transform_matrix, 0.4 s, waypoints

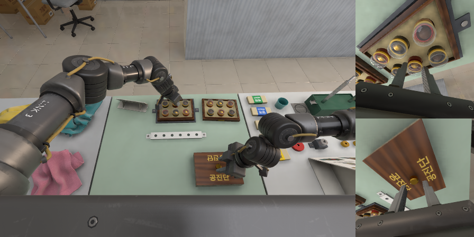R 303 -170 82, 9 33 -94, -97 26 0, 37. L 645 15 46, 25 -23 -94, 69 73 1, 34. Base. Head 0 58. Camera 120 0 722, 53 0 -85, 0 -100 0
right matrix: -0.242 -0.966 0.092 0.303 -0.907 0.259 0.333 -0.170 -0.345 -0.003 -0.939 0.082; gripper: 0.037
left matrix: -0.682 0.686 0.253 0.645 0.646 0.727 -0.232 0.015 -0.344 0.005 -0.939 0.046; gripper: 0.034
base: 0.000 0.000 0.000
head: -0.001 1.012

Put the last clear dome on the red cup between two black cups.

right matrix: -0.241 -0.966 0.093 0.303 -0.907 0.258 0.333 -0.170 -0.346 -0.004 -0.938 0.082
left matrix: -0.682 0.686 0.254 0.644 0.646 0.727 -0.232 0.015 -0.344 0.006 -0.939 0.042; gripper: 0.040
